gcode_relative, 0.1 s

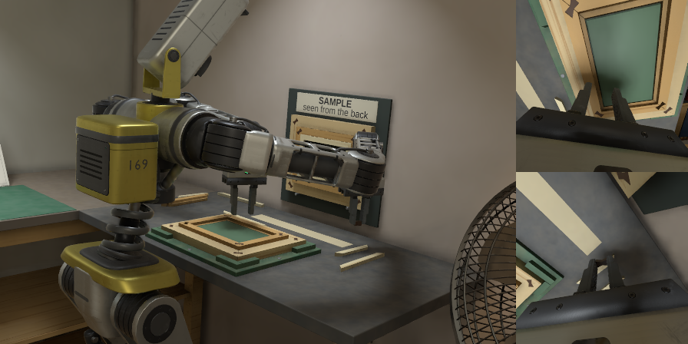R 559 -191 939, 8 6 -100, 88 -48 4, 19. L 336 26 943, 0 -1 -100, -92 39 0, 37. Base. Camera -720 -1091 1339, 69 70 -19, 72 -69 7

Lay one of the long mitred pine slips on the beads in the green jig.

T1 G91 G1 X-20.9 Y17.6 Z1.7 A-0.3 B0.2 C4.3 S0.4
T2 G91 G1 X20.0 Y20.7 Z-0.6 A0.0 B-0.1 C3.5 S37.3
